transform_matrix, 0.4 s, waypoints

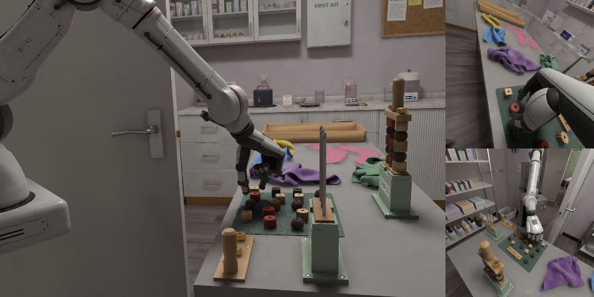R 695 -166 852, 0 13 -99, 100 -7 -1, 24, tips 22 34 176, 22 98 178, 9 62 105, -14 57 94, -31 55 85. Base. Camera -71 -904 1187, 65 74 -20, 74 -67 -5
matrix: 0.066 0.998 0.002 0.695 0.989 -0.066 0.135 -0.166 0.134 -0.007 -0.991 0.852; gripper: 0.024; thumb: 0.022 0.034 0.176; index: 0.022 0.098 0.178; middle: 0.009 0.062 0.105; ring: -0.014 0.057 0.094; little: -0.031 0.055 0.085
base: 0.000 0.000 0.000

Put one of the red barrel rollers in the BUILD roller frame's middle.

matrix: 0.066 0.998 0.002 0.696 0.989 -0.066 0.135 -0.167 0.135 -0.007 -0.991 0.826; gripper: 0.025; thumb: 0.022 0.034 0.177; index: 0.021 0.098 0.178; ring: -0.014 0.057 0.093; little: -0.030 0.056 0.085
base: -0.001 0.000 0.000
